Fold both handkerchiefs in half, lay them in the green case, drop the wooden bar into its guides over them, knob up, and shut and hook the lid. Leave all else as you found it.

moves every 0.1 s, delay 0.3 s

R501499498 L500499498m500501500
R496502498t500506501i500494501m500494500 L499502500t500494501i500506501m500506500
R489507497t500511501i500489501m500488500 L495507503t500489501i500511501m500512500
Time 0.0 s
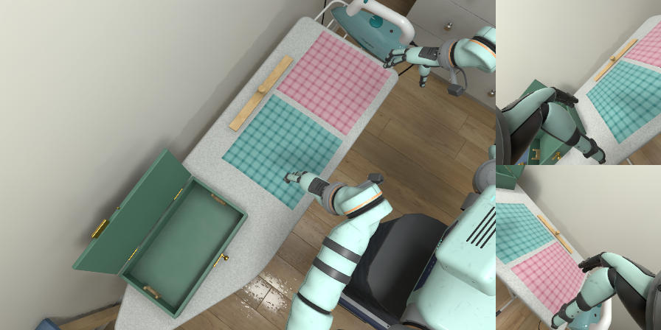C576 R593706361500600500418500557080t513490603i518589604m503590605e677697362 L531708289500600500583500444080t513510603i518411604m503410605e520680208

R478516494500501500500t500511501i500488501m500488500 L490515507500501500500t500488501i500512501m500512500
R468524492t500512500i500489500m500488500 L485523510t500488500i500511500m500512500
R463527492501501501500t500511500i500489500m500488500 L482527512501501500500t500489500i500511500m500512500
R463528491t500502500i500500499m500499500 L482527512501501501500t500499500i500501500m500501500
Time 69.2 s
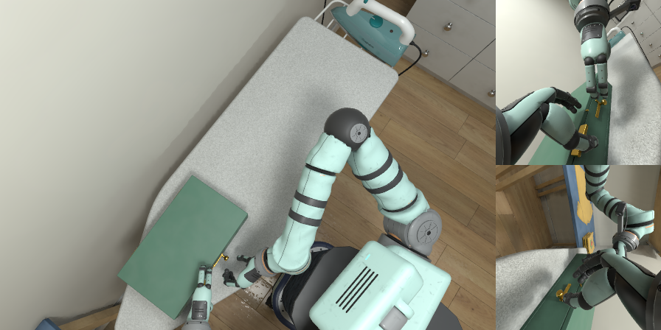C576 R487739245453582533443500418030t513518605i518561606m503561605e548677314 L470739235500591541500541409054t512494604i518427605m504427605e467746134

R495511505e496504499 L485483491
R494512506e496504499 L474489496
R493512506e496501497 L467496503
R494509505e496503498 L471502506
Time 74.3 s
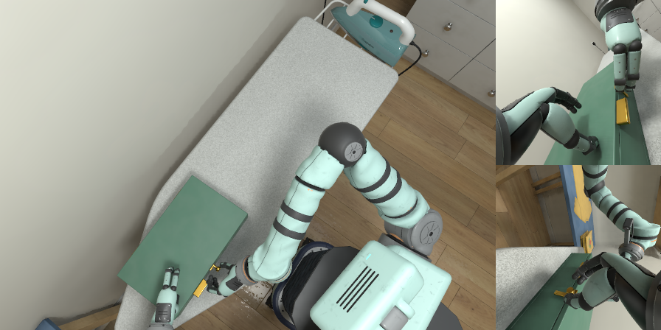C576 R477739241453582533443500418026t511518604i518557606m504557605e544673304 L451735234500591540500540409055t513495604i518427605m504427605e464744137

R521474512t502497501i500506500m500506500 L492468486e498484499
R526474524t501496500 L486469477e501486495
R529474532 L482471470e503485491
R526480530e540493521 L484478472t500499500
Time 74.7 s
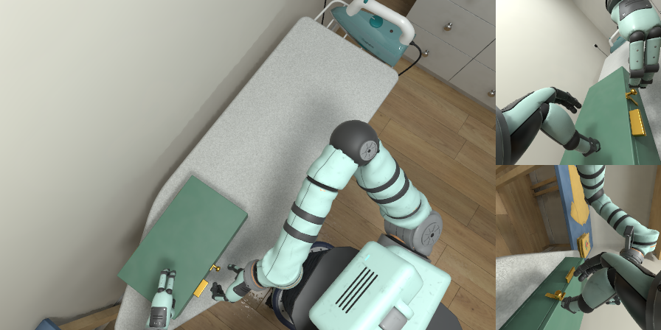C576 R482730239453582533443500418040t512512605i518565606m504565605e550667304 L450724233500591541500541409058t513498604i518427605m504427605e462736137

R519487523e539482502 L488485479
R510492512e526484493 L494492489
L499497496
hold
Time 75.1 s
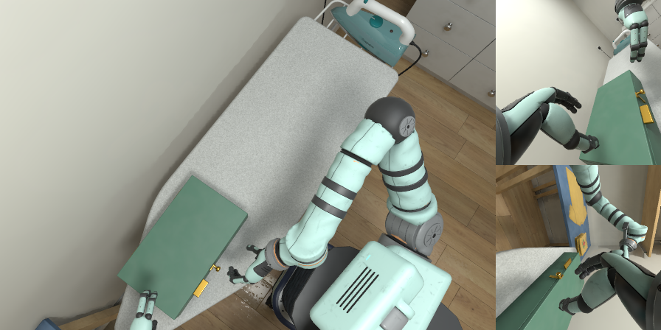C576 R493720251452582532443500418050t513508605i518571606m504571605e567662314 L443712221500591541500541409055t513495604i518427605m504427605e464730133

hold
hold
hold
R503499500
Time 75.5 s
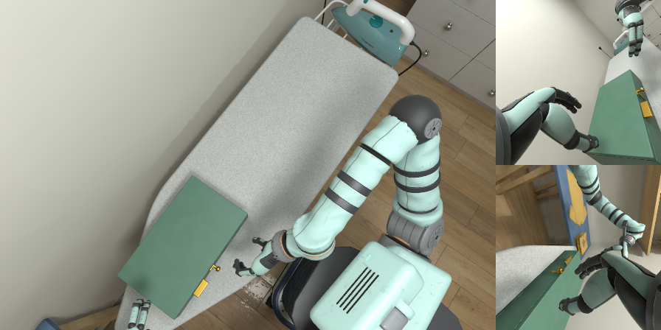C576 R495718253453582533443500418050t513508605i518571606m504571605e574658312 L441710218500591541500541409055t513495604i518427605m504427605e464728132

L502499501
R502499501 L502499501
hold
hold
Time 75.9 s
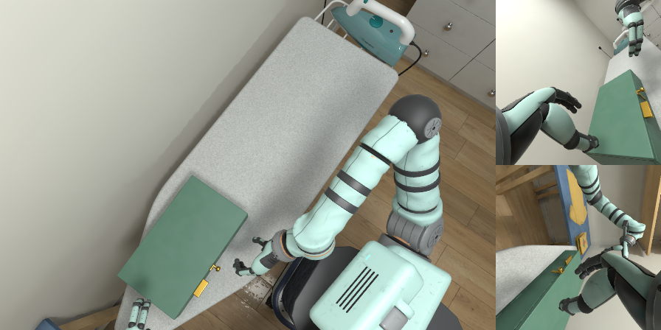C576 R496718253453582533443500418050t513508605i518571606m504571605e574658312 L441710218500591541500541409055t513495604i518427605m504427605e464728132

hold
hold
hold
hold
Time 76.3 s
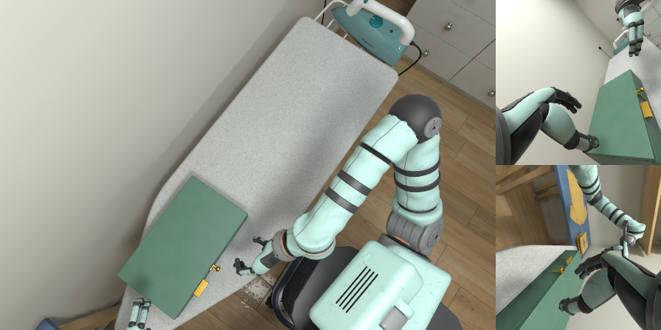C576 R496718254453582533443500418050t513508605i518571606m504571605e574658312 L441710219500591541500541409055t513495604i518427605m504427605e464728132

hold
hold
hold
hold
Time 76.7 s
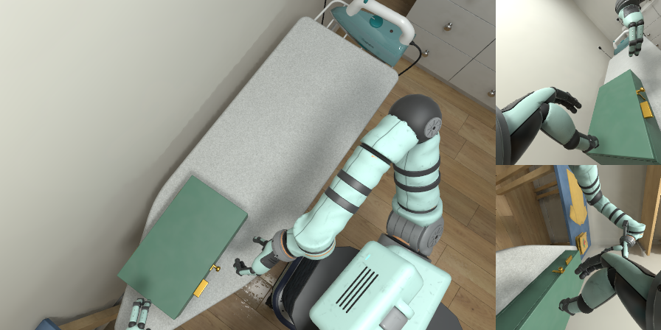C576 R496718254453582533443500418050t513508605i518571606m504571605e574658312 L441710219500591541500541409055t513495604i518427605m504427605e464728132

hold
hold
hold
hold
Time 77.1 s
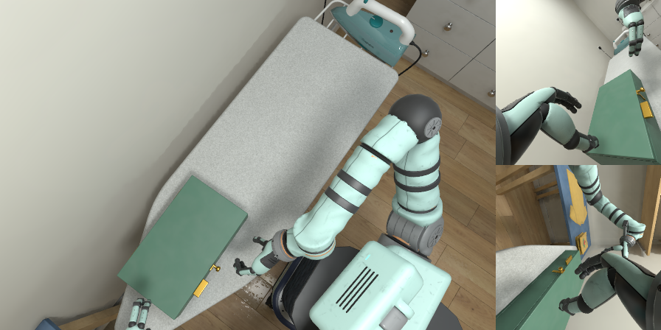C576 R496718254453582533443500418050t513508605i518571606m504571605e574658312 L441710219500591541500541409055t513495604i518427605m504427605e464728132

done
